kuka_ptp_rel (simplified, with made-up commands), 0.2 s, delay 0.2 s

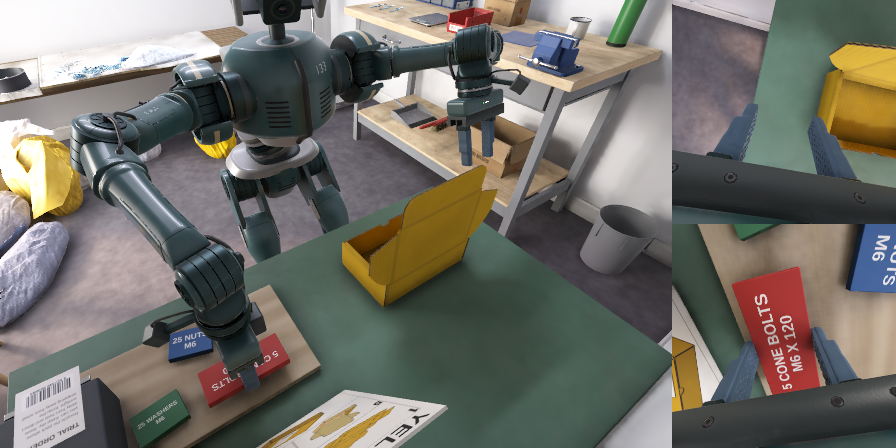R joints 109 40 -123 61 -67 79 -75, 581 -361 48, 1 0 -100, -100 1 -1, 54. L joints 104 49 -81 106 -92 95 -122, 493 211 182, 34 0 -94, 2 -100 1, 52. Torso joints 279. Base. Camera 890 -380 580, -63 39 -67, 54 84 -1

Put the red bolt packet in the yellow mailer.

R: PTP_REL {A1 3.47, A2 -1.10, A3 0.99, A4 8.29, A5 0.50, A6 0.10, A7 8.25}
R: GRIP(51.1)
L: PTP_REL {A1 0.02, A2 -0.09, A3 -0.01, A4 -0.02, A5 -0.01, A6 0.03, A7 0.05}
